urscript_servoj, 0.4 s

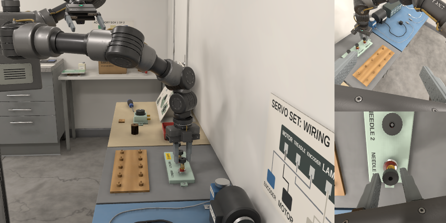R joints 93 43 -126 71 -57 12 -147, 573 -457 876, 0 0 -100, 100 -2 0, 34. L joints 113 11 -61 134 -64 -6 -32, 320 -107 1310, 16 -80 -58, -98 -20 0, 110. Torso joints 794. Camera 112 -1526 1389, 34 90 -28, 94 -35 1
servoj([1.6189, 0.7422, -2.2066, 1.2448, -0.9983, 0.2142, -2.5690]) # right
rq_move(175) # right
servoj([1.9659, 0.1955, -1.0672, 2.3421, -1.1146, -0.1052, -0.5566]) # left
rq_move(0) # left
set_torso([0.794])

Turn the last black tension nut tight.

rq_move(208) # right
